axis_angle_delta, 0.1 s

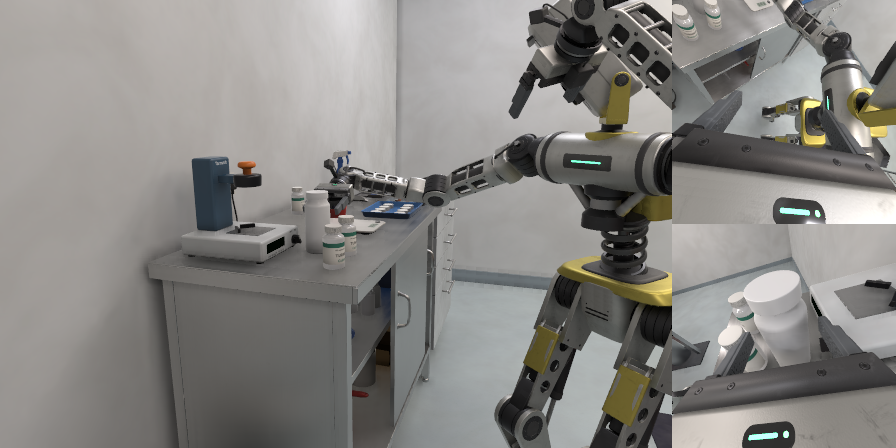R 539 -506 1019, 69 64 -32, 68 -73 0, 90. L 311 56 1289, -27 -70 -66, -96 15 23, 110. Camera 1023 721 1257, -39 -90 -21, -92 40 -2

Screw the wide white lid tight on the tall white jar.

right position: 1.6 1.5 -1.4; rotation: 0.62 -0.66 0.42 4.6
left position: 0.0 0.0 0.0
